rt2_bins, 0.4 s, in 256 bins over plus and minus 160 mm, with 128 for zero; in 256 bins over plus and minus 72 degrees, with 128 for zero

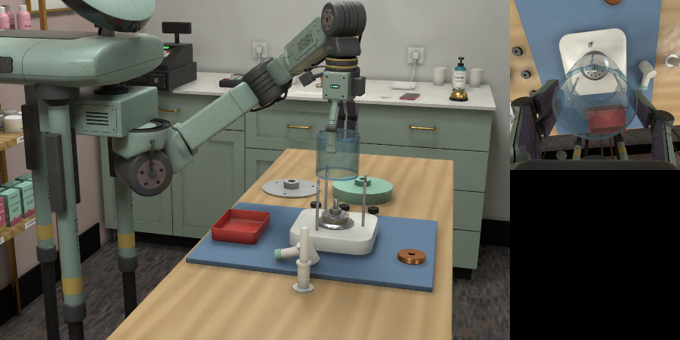R 683 -42 227, 0 0 -100, -12 -99 0, 88. Base. Camera 879 -1408 564, -25 93 -28, 96 26 0

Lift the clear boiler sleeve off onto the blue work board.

0 167 154 147 128 127 136 89 128 128 128
